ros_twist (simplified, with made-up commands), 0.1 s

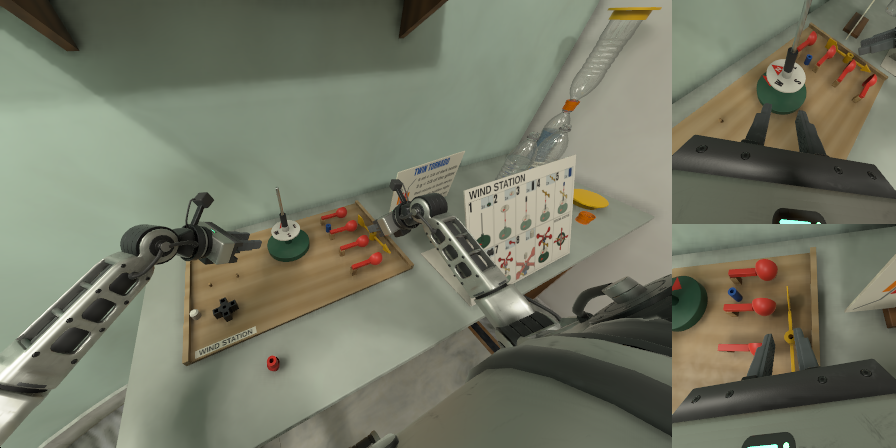R 506 -361 78, 64 12 -76, 18 -98 0, 28. L 548 -9 139, 38 -67 -64, -87 -49 0, 35. Base. Head -26 43. Camera 115 -36 547, 66 -32 -68, -43 -90 0

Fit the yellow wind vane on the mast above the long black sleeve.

right_twist: {linear: {x: -0.006, y: -0.021, z: -0.011}, angular: {x: -0.01, y: 0.10, z: -0.06}}
right_gripper: {position: 0.028}
left_twist: {linear: {x: -0.071, y: 0.145, z: -0.048}, angular: {x: 0.00, y: 0.00, z: -0.37}}
left_gripper: {position: 0.035}
cmd_vel: {linear: {x: 0.000, y: 0.000}, angular: {z: 0.00}}
head: {pan: 0.00, tilt: 0.00}
